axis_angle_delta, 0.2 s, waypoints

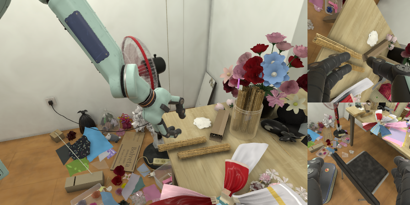R 528 -74 1031, 3 75 -66, 100 2 7, 152, tips 0 -92 177, 15 90 178, -15 90 178. L 511 686 878, 23 55 -80, 8 81 58, 34, tips 0 29 176, 15 -28 178, -15 -28 178. Camera 786 193 1346, -50 66 -56, 83 56 -8

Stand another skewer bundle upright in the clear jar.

right position: 0.0 0.0 0.0
left position: -1.1 -0.9 -1.7; rotation: -0.67 -0.38 0.64 16.2; gripper: 3.4; thumb: 0.0 0.0 0.0; index: 0.0 -0.1 0.0; middle: 0.0 -0.1 0.0
